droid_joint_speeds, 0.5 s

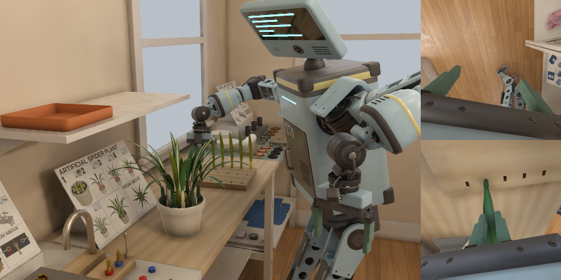R joints 107 82 -116 101 -80 63 121, 390 -462 135, 7 23 -97, -96 29 0, 16. L joints 56 134 -73 137 98 -57 45, 137 524 227, -1 2 -100, 63 -78 -2, 110. Torso joints 503. Base. Camera 517 1375 686, -9 -97 -24, -99 10 -2

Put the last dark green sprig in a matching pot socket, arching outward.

[0.01, 0.01, 0.01, 0.01, 0.00, 0.02, 0.01, 0.92, 0.00, 0.00, 0.00, 0.00, 0.00, 0.00, 0.00, 0.00, 0.000, 0.000, 0.000, 0.000]
